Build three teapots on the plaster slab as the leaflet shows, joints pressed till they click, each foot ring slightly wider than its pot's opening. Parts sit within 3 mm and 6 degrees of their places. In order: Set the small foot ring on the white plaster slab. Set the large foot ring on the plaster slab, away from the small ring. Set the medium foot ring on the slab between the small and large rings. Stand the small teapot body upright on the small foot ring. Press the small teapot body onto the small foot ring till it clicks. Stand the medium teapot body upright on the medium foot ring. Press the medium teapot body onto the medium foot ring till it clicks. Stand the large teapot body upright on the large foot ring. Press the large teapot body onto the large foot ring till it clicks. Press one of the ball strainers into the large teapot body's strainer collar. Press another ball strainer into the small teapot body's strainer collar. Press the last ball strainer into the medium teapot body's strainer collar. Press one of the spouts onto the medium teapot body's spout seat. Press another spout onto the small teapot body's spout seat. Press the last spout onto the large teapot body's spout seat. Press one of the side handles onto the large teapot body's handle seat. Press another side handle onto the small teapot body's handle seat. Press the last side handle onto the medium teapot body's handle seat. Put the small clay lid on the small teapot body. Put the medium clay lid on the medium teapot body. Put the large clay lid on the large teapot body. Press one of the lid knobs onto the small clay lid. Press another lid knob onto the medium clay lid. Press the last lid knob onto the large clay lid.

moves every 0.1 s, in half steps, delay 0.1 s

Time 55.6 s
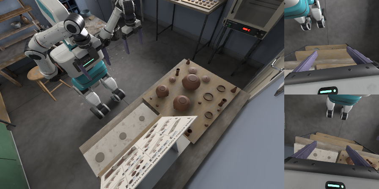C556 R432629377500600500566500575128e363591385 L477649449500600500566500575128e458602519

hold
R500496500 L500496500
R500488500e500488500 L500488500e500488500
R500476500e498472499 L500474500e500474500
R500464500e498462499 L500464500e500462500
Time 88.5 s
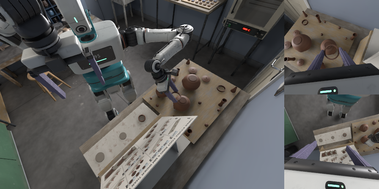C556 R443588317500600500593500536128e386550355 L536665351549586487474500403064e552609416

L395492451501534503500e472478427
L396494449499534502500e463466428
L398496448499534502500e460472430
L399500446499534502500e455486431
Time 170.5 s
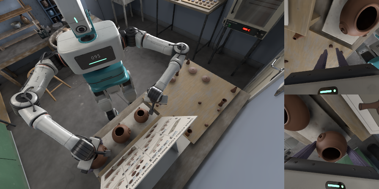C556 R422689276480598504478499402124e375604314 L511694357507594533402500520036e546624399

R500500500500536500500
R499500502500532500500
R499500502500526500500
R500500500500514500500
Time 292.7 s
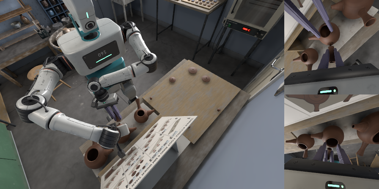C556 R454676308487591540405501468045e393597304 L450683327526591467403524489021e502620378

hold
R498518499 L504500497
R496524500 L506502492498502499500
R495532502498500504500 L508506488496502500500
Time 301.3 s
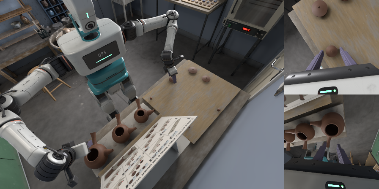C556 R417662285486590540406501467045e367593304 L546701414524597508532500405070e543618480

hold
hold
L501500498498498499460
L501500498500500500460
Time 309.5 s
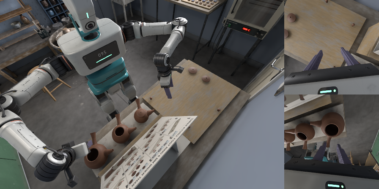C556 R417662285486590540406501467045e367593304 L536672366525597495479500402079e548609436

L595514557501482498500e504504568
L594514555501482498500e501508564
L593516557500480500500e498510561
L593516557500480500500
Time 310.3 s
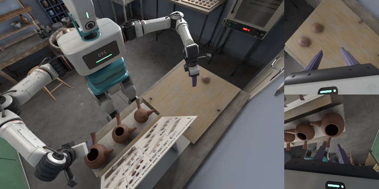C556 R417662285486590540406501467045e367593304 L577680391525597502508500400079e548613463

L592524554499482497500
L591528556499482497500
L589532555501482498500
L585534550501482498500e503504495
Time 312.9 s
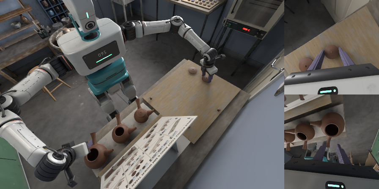C556 R417662285486590540406501467045e367593304 L611703411525596508532500405061e548620463

L500500500500500500490
L500500500500500500490
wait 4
L499492502
L499486502
L500478500
L496468498
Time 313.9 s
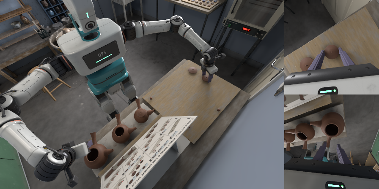C556 R417662285486590540406501467045e367593304 L611702412525596508532500405061e548620463

L476448485500510500500
L453430467500522500500
L433434453502530501500
L423446447502532501500
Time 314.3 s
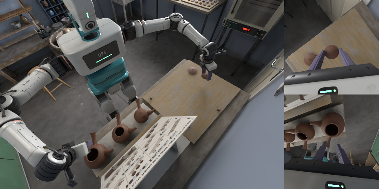C556 R417662286486590540406500467045e367593304 L606691408526596506524499403061e548617467

L417458441499534502500
L415464441499536502500e499486497
L413468440499536502500e502484486
L412470439501536503500
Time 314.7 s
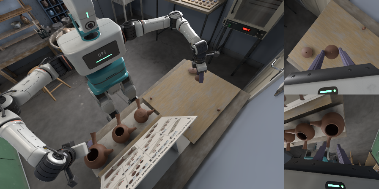C556 R417662286486590540406500467045e367593304 L586680394527596498495500400061e547614468

L410472438502536501500
L411474436500536500500
L410478438499534502500
L410478438499534502500
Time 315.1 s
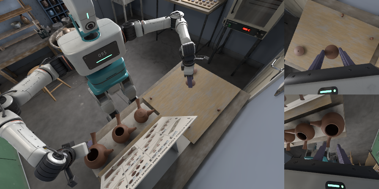C556 R417662285486590540406500467045e367593304 L567674380525596492468500405061e548612462

L410478438499536502500
L410480438500536500500e502486444
L410482438500536500500e499480440
L408484437499536502500
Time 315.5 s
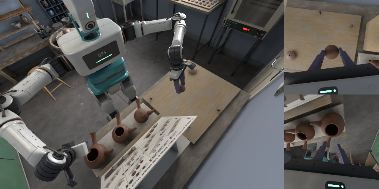C556 R417662285486590540406500467045e367593304 L549670368523596486447500415061e549609451

L408484437499536502500
L410486438499536502500
L409488440500534500500
L408488437500534500500
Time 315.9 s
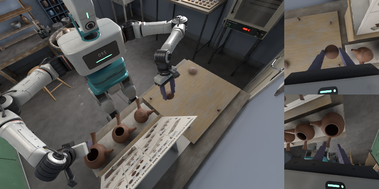C556 R417662285486590540406500467045e367593304 L527666353517597480424500435061e548607436

L408490437499536502500e474486424
L407490439497536501500
L407492439497536501500
L407494439500536500500
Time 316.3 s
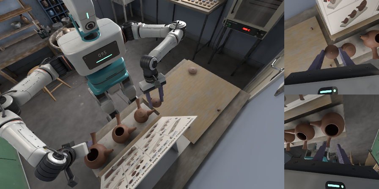C556 R417662285486590540406500467045e367593304 L506664339511596476409500458061e542604419

L407496439500536500500
L405496438497536501500
L405500438497534501500
L407502439497534501500
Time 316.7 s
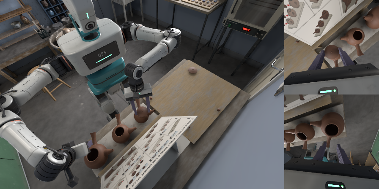C556 R417662285486590540406500467045e367593304 L488663327505597474402500481061e533604402

L407506439499536502500
L409512440500536500500
L410522443498536499500
L415530445497534501500
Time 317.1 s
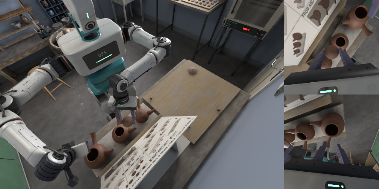C556 R417662285486591540406500467045e367593304 L466666312497597475401500511061e518605388

L439538461497528501500
L466540478497520501500
L489526490497510501500
hold
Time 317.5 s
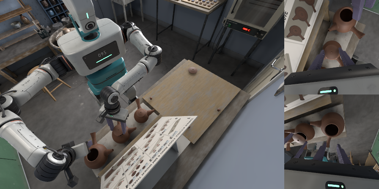C556 R417662285486590540406500467045e367593304 L454673305492596475404500530061e507610380

hold
hold
L500502500504500511500
L500506500506500520500
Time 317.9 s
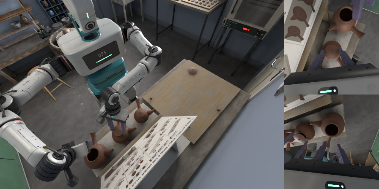C556 R417662285486590540406501467045e367593304 L454674305491596475405499530061e507611380

L503510499506500516500
L500510500
L498508499
L500508500
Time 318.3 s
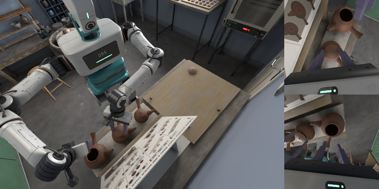C556 R417662285486590540406501467045e367593304 L454676305482596478405489530061e509615381

L502508501496500494500
L500508500495500487500
L500506500496500485500
L500508500497500488500
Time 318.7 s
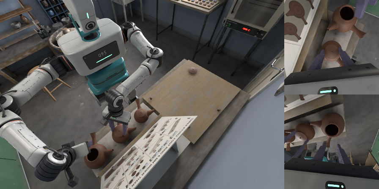C556 R417662285486590540406500467045e367593304 L454677305488596476405496530061e509614381

L500506500
hold
L500506500500500500500
hold
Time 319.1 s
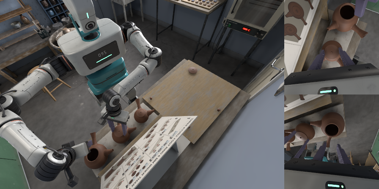C556 R417662286486590540406500467045e367593304 L454678305492596475405500530061e507613380

L500504500
L500502500
L500500500500500500512
hold
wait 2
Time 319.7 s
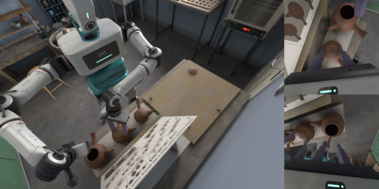C556 R417662285486590540406501467045e367593304 L454678305492596475405500530073e507613380

hold
hold
L502490501
L501480503
L500468504
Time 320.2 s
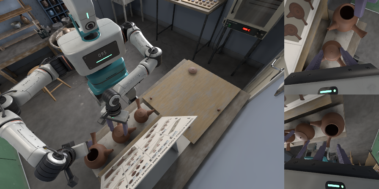C556 R417662285486590540406501467045e367593304 L454677305492596475405500530073e507613380

L502460505
L503444504
L501434503
L500440500
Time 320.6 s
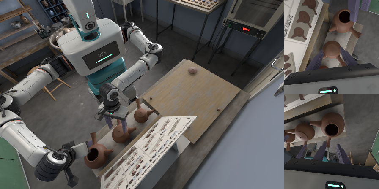C556 R417662285486590540406501467045e367593304 L455666306492596474405500530073e508608381

L498458499
L498478499
hold
hold
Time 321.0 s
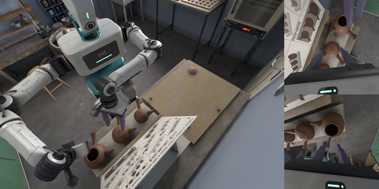C556 R417662285486590540406501467045e367593304 L454658306492596475405500530073e507603381

hold
B500500495
B500500482
R497500501 L498500499 B500500464
R496500500 L496500498 B500500449
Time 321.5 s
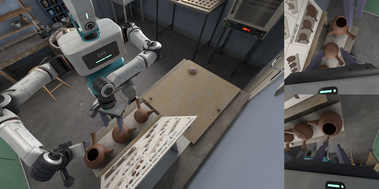C556 R414662286487590541405500469045e364593305 L452658305491596475405500532073e506603379

B500500441
R498500499 B500500441
B500500447
B500500460
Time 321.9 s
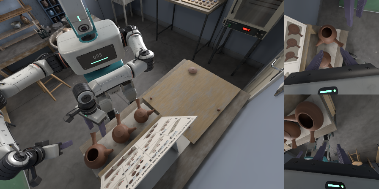C556 R387662288495591542401501488045e345593315 L429658300487596477413500549073e497603364

R502500501 B500500478
hold
R504500500 L504500500
hold
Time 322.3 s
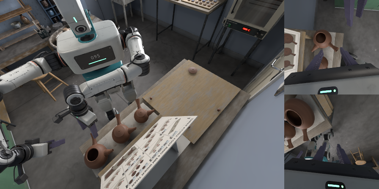C556 R380662290498591542400501493045e336593321 L422658300486596478416500554073e492603358

hold
hold
hold
hold
L523504517499504502500
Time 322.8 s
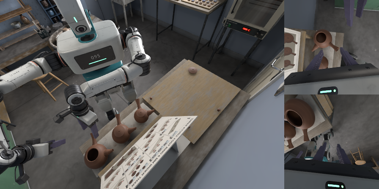C556 R380662290498590543400501493045e337593321 L422658300485596477416500554073e492603358

L547510537499508502515
L569512552499510502500
L578514561499512502500
L580514564498512504500
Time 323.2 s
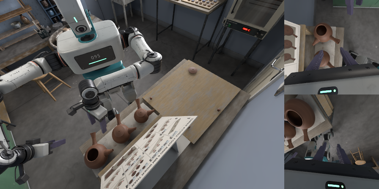C556 R380662290498590543400501493045e337593321 L431660307483596477419500558073e505605362

L582514565500514504500
L582514565501514503500
L582514565501514503500
L582514565499512502500
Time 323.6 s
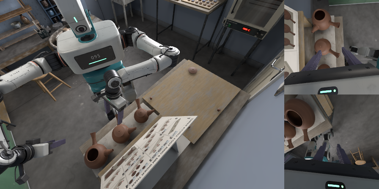C556 R380662290498590543400501493045e337593321 L451663323478595477426499567088e527609374

L582514565499512502500
L582512565501514503500
L582514565501514503500
L582514565499512502500
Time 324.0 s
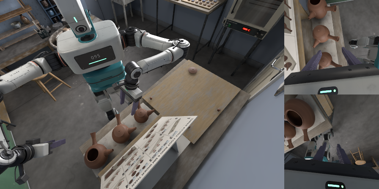C556 R380662290498590543400501493045e337593321 L468666337474594478433498574088e543614394

L584512566501512503500
L583512563501514503500
L583512563499514502500
L582512565499512502500
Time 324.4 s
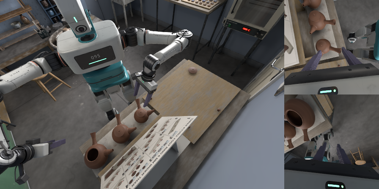C556 R380662290498590543400501493045e337593321 L487669351469593480440497580088e553617419

L582512565499512502500
L582514565499514502500
L582514565499514502500
L582512565501512503500
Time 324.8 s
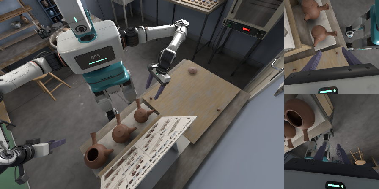C556 R380662290498590543400501493045e337593321 L504672366466592482448498585088e553617445

L582512565501512503500
L582512565499514502500
L582514565499514502500e477492560
L582514565499514502500e478498552
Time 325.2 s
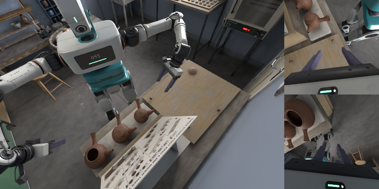C556 R380662290498590543400501493045e337593321 L522674380462591484457497590088e548614464

L583514563499514502500
L582514565499514502500
L582514565499512502500
L580514564499512502500
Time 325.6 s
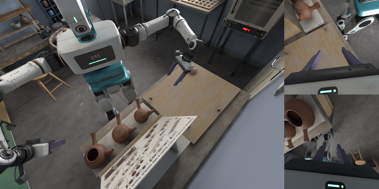C556 R380662290498590543400501493045e337593321 L540677394458590487466498594088e543613473

L582516565499514502500
L582516565499514502500
L582516565499514502500
L581518562499514502500
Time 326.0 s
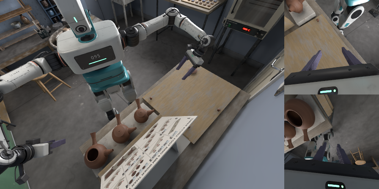C556 R380662290498590543400501493045e337593321 L558680409455588490475498597088e543612475

L581520562500514500500
L582522565500512500500
L580522564499512502500
L576526560499514502500
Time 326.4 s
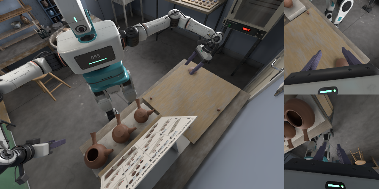C556 R380662290498590543400501493045e337593321 L576684423452587493484499599088e546613469

L572528554500514500500
L558532545500510500500
L540534532500508500500
L521526516
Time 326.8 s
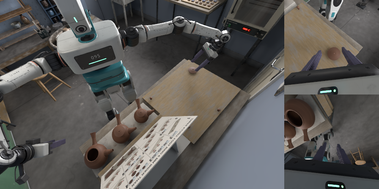C556 R380662290498590542400501493045e337593321 L590690435449586495492501600088e551618456

L509512504
hold
L502500496501502498500
hold
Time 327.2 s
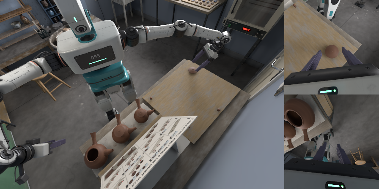C556 R380662290498590542400501493045e337593321 L591693436450586496494500600088e552620450

L501502498
L498514499
L494530499
L492538498
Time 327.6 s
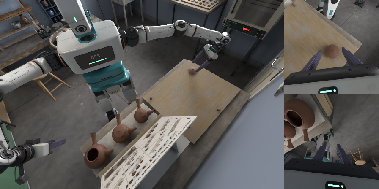C556 R380662290498590543400501493045e337593321 L591695436450587497494500600088e552620450

L492536498
L492528498
L496520500
L497512501
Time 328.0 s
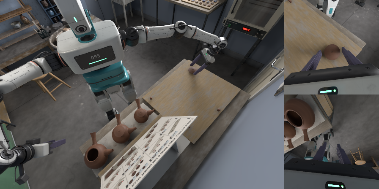C556 R380662290498590543400501493045e337593321 L589702435450587497494500600088e552622451

hold
hold
L502500501501500498460
L500500500501500498460
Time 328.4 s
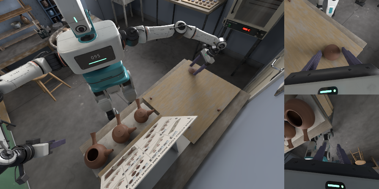C556 R380662290498590543400501493045e337593321 L589703435450587497494500600088e552622451

L500500500500500500460
hold
hold
L500500500500500500490
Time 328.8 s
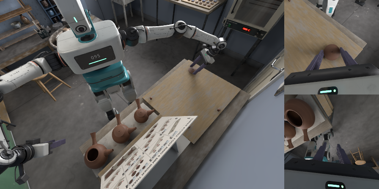C556 R380662290498590543400501493045e337593321 L589703435450587497494500600071e552622451

L500500500500500500490
L500500500500500500490
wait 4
L500494500
L500488500
L500478500
L495470496
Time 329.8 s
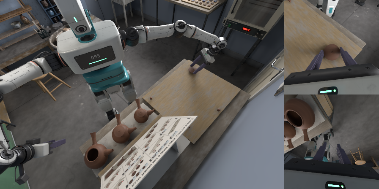C556 R380662290498590543400500493045e337593321 L589702436451587497494500600070e552621452

L478452481500496500500
L459436461499492502500
L441438446499490502500e477474564
L430450437499488502500e479484554
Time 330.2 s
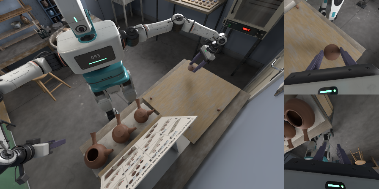C556 R380662290497590543400500493045e337593321 L585692431451587496491500600070e550616460

L427460430499488502500e480490544
L424464427498488504500e484492530
L422468426498488504500e487496523
L422470426499488502500
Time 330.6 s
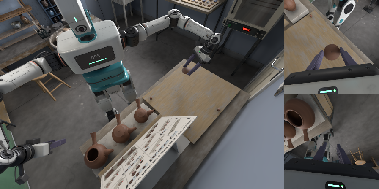C556 R380662290497590543400500493045e337593321 L567681415452587491482500598070e545613470

L422472426499486502500
L422476426499486502500
L422478426498488504500
L420478425498488504500
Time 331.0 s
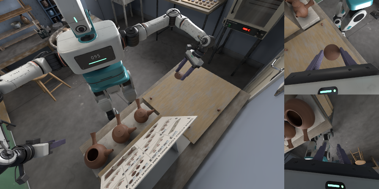C556 R380662290497590543400500493045e337593321 L551676399453587487472500596070e544612473

L420478425499488502500
L422480426499488502500
L423482424499488502500
L424482427499488502500
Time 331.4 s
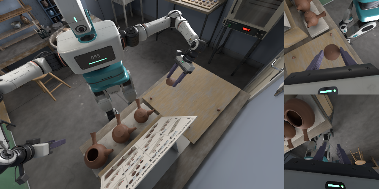C556 R380662290497590543400500493045e337593321 L533671383454587482464500593070e546613468

L422482426497486501500
L422482426497486501500
L422484426499488502500
L425486425500488500500
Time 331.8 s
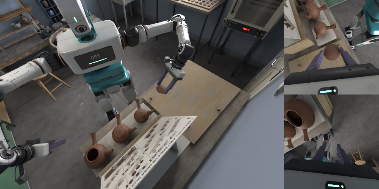C556 R380662290497591542400500493045e337593321 L517667366456587477455500589070e550615458

Re500500500 L422486426500488500500e516506419
L422486426499486502500e511500415
L424486427499486502500
L424488427499488502500
